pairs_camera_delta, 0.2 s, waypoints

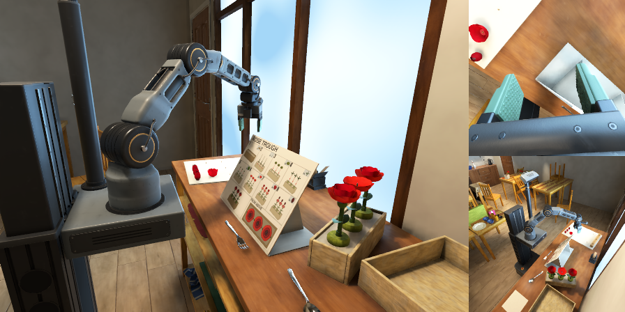R 69 -123 1183, 5 90 42, 95 9 -31, 69. Base. Camera 500, 0 -96 -28

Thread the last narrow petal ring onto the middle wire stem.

position x=-40 y=+30 z=+40 rotation rx=-0.1 ry=-0.9 rz=+0.0 | base forward=+0 left=+0 turn_left=+0.0
